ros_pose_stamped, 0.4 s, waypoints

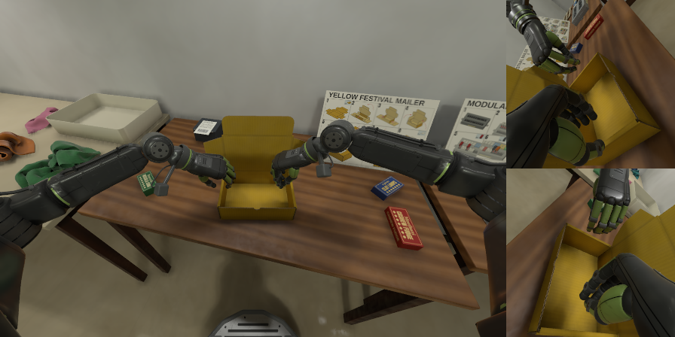R 482 -91 137, 0 1 -100, 31 95 1, 0, tips 10 43 122, 22 48 123, 0 54 127, -12 51 122, -28 53 109. L 488 104 126, 25 -11 -96, 0 99 -11, 30, tips 14 -24 125, 21 -69 125, 4 -69 126, -13 -70 121, -27 -72 109. Base. Head 0 45. Camera 104 0 584, 71 0 -71, 0 -100 0
right_pose: {position: {x: 0.4817, y: -0.0911, z: 0.1368}, orientation: {x: -0.157, y: -0.988, z: -0.004, w: 0.003}}
right_gripper: {position: 0.0000}
right_thumb: {thumb_x: 0.0098, thumb_y: 0.0427, thumb_z: 0.1223}
right_index: {index_x: 0.0221, index_y: 0.0479, index_z: 0.1234}
right_middle: {middle_x: 0.0005, middle_y: 0.0541, middle_z: 0.1272}
right_ring: {ring_x: -0.0124, ring_y: 0.0505, ring_z: 0.1217}
right_little: {little_x: -0.0280, little_y: 0.0526, little_z: 0.1091}
left_pose: {position: {x: 0.4883, y: 0.1044, z: 0.1263}, orientation: {x: -0.006, y: 0.990, z: -0.054, w: 0.127}}
left_gripper: {position: 0.0303}
left_thumb: {thumb_x: 0.0144, thumb_y: -0.0241, thumb_z: 0.1245}
left_index: {index_x: 0.0211, index_y: -0.0693, index_z: 0.1254}
left_middle: {middle_x: 0.0040, middle_y: -0.0694, middle_z: 0.1257}
left_ring: {ring_x: -0.0128, ring_y: -0.0699, ring_z: 0.1213}
left_little: {little_x: -0.0271, little_y: -0.0720, little_z: 0.1094}
base: {forward: 0.0000, left: 0.0000, turn_left: 0.000}
head: {pan: -0.001, tilt: 0.785}

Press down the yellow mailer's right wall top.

right_pose: {position: {x: 0.5135, y: -0.1384, z: 0.1216}, orientation: {x: -0.032, y: -0.999, z: -0.003, w: 0.000}}
right_thumb: {thumb_x: 0.0134, thumb_y: 0.0683, thumb_z: 0.1091}
right_index: {index_x: 0.0203, index_y: 0.0334, index_z: 0.1165}
right_middle: {middle_x: 0.0016, middle_y: 0.0454, middle_z: 0.1226}
right_ring: {ring_x: -0.0124, ring_y: 0.0504, ring_z: 0.1218}
left_pose: {position: {x: 0.4887, y: 0.1042, z: 0.1257}, orientation: {x: -0.006, y: 0.990, z: -0.054, w: 0.127}}
left_gripper: {position: 0.0305}
left_thumb: {thumb_x: 0.0142, thumb_y: -0.0243, thumb_z: 0.1243}
left_index: {index_x: 0.0211, index_y: -0.0692, index_z: 0.1254}
left_middle: {middle_x: 0.0041, middle_y: -0.0701, middle_z: 0.1254}
left_ring: {ring_x: -0.0125, ring_y: -0.0705, ring_z: 0.1211}
left_little: {little_x: -0.0280, little_y: -0.0714, little_z: 0.1095}
